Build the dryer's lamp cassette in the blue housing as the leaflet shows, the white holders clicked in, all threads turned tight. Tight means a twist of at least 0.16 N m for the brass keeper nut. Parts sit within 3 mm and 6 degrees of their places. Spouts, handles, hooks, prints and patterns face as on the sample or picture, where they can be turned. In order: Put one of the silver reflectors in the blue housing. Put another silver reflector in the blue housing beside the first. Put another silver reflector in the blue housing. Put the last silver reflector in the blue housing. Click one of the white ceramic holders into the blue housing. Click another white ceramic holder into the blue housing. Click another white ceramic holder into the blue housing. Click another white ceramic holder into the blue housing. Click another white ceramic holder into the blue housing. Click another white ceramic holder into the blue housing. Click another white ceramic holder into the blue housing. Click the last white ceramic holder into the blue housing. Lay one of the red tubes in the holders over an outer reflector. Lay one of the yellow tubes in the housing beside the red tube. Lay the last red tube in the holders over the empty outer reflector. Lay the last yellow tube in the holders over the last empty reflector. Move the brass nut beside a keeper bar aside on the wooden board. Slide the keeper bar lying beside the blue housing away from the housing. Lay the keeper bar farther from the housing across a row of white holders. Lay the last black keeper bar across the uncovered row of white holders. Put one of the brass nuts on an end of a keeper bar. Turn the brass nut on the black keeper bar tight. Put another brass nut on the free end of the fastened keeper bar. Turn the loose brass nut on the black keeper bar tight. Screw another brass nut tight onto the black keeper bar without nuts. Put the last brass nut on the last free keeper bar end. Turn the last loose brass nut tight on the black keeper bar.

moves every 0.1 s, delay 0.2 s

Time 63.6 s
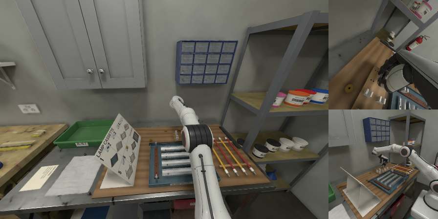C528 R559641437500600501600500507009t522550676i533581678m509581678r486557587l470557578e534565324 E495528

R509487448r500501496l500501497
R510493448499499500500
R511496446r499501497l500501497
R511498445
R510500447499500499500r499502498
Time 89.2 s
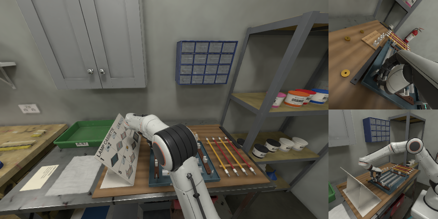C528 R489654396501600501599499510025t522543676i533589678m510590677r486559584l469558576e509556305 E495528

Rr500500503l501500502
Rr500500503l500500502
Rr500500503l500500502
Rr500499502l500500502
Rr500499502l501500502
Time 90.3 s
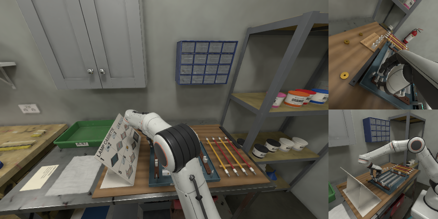C528 R490646396501600501599499510033t521539677i534593678m509594678r486557594l470556584e511554303 E495528

R547489518
R548496519
R548500519
R550503519500501500500
R549506518
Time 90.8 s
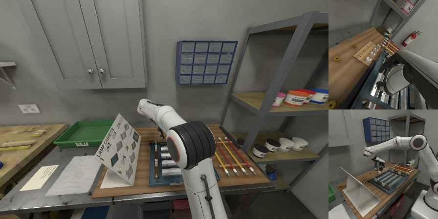C528 R511636405500600501600500510033t521539677i534593678m509594678r486557594l470556584e519551303 E495528

R548507519
R548508519501501499500
R548508519
R548509519
R548509519
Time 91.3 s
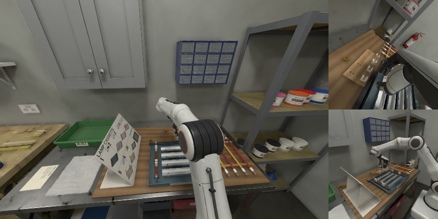C528 R537639416499600500600501508033t521539677i534593678m509594678r486557594l470556584e527553309 E495528

R547509518
R548509519501501499500
R541511516
R531514512
R518512507
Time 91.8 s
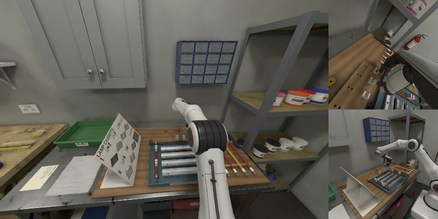C528 R564644426500600499600500507033t521539677i534593678m509594678r486557594l470556584e536559318 E495528

R507506503
hold
hold
hold
hold
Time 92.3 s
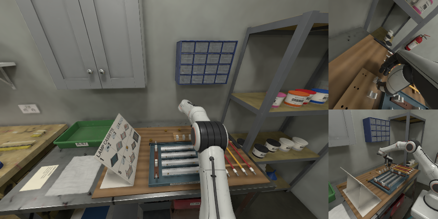C528 R573649430500600500600500507033t521539677i534593678m509594678r486557594l470556584e539562321 E495528

hold
R499499500
hold
R499500499
hold
R500499499
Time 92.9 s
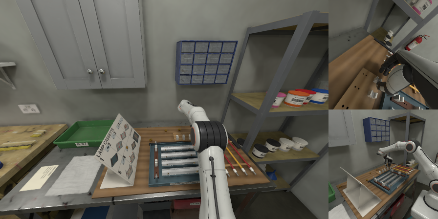C528 R572649430500600500600500507033t521539677i534593678m509594678r486557594l470556584e538562321 E495528

R500503499500502501500t500507500i500495500m500495500
R499511499500504501500
R499517499500504500500t500507500i500495500
R499517499t500506500i500495500m500495500
R500513499t500505500i500495500m500495500
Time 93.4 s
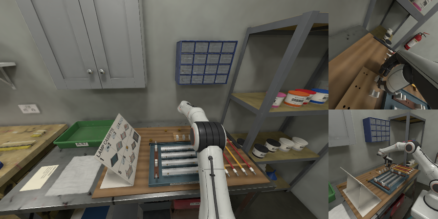C528 R572654430500600500600500503022t521546677i534589678m509589678r486557594l470556584e538564323 E495528

Rt500505500i500494500m500495500
Rt500506500i500494500m500495500
Rt500507498i499497499m500497499r500501499
Rt502522492i498491496m499491496r500501496l500500497
Rt504535485i497484493m499485492r500500496l501500496
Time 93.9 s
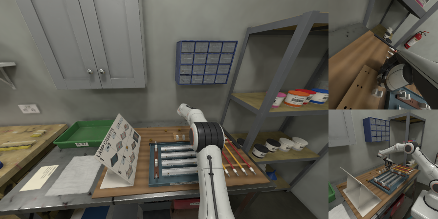C528 R572657430500600500600500502013t521550678i534583679m509584678r486557594l470556584e538565324 E495528

Rt505538483i497481492m499483491r500500496
Rt504538483i496479492m499481491r500500496l501501496
Rr500500496
Rr500501496l501501497
Rr500501496l500501497
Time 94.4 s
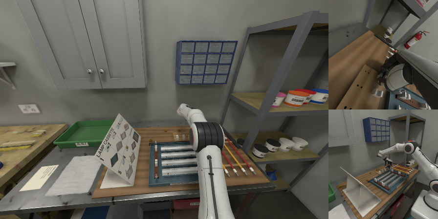C528 R572657430500600500600500502009t522553676i534583678m509584678r486557588l470556579e538565324 E495528

hold
Rr499501496l500501497
hold
Rr499501497l500501497
hold
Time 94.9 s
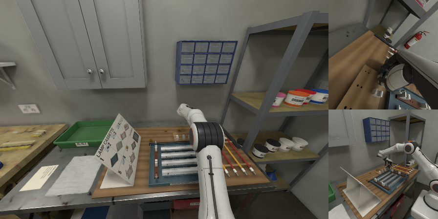C528 R572657430500600500600500502009t521553676i533583678m509584678r486558582l470558574e538565324 E495528

Rr500502498l500501498
hold
R501497499
R501488499
R501477497
R500465491
R499458484500500499500
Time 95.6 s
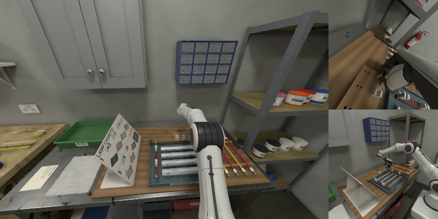C528 R572655430500600500600500503009t521553676i533583678m509584678r486560580l469559572e538564324 E495528

R498460472500499498500
R496468461500498498500
R496480453499498498500
R496490449499498498500
R496500448499498498500
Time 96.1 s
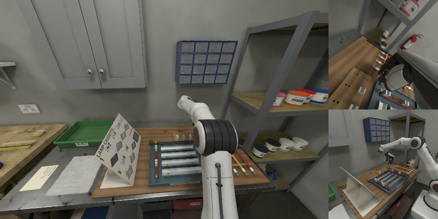C528 R571636419502600501600498504009t521553676i533583678m509584678r486560580l469559572e538552309 E495528

R496508450499499498500
R496522456499499498500
R497533465499499498500
R498536477498499499500
R499530489
